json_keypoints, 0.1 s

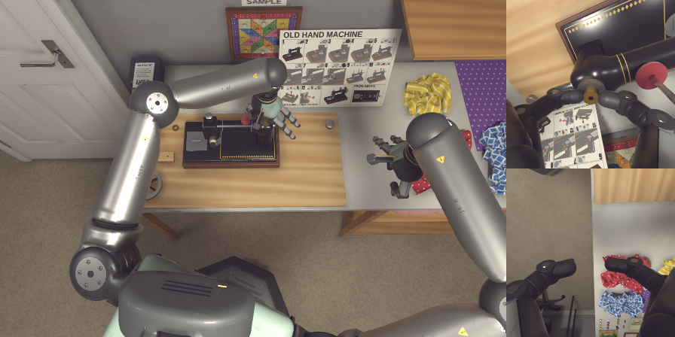R 544 -269 379, 0 0 -100, 89 45 0, 30, tips 0 -25 129, 23 102 129, 0 23 131, -23 103 129. L 645 114 218, 0 -1 -100, 1 100 -1, 15, tips 0 17 129, 23 -102 129, 0 -15 131, -23 -100 132. Base. Camera 154 -66 1199, 31 14 -94, 40 -92 -1
{"right": {"points": [544.0, -269.2, 498.7, 521.1, -280.7, 378.8, 566.2, -258.1, 378.6], "thumb": [0.0, -25.0, 129.2], "index": [23.0, 102.3, 129.5], "middle": [0.0, 23.1, 130.6], "ring": [-23.0, 102.7, 128.9]}, "left": {"points": [645.6, 115.1, 338.2, 645.3, 130.8, 218.0, 644.8, 96.3, 218.5], "thumb": [0.0, 17.2, 129.5], "index": [23.0, -102.3, 129.5], "middle": [0.0, -15.0, 130.7], "ring": [-23.0, -100.0, 131.6]}, "base": [0.0, 0.0, 0.000]}

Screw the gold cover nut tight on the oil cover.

{"right": {"points": [544.2, -269.2, 498.6, 521.1, -280.7, 378.7, 566.5, -258.0, 378.5], "thumb": [0.0, -24.7, 129.1], "index": [23.0, 102.8, 129.5], "middle": [0.0, 23.3, 130.7], "ring": [-23.0, 102.8, 128.8]}, "left": {"points": [645.2, 114.2, 338.1, 646.6, 122.7, 218.0, 641.9, 103.2, 218.2], "thumb": [0.0, 15.9, 128.0], "index": [23.0, -101.3, 130.0], "middle": [0.0, -11.9, 128.7], "ring": [-23.0, -102.5, 129.2]}, "base": [0.0, 0.0, -0.001]}
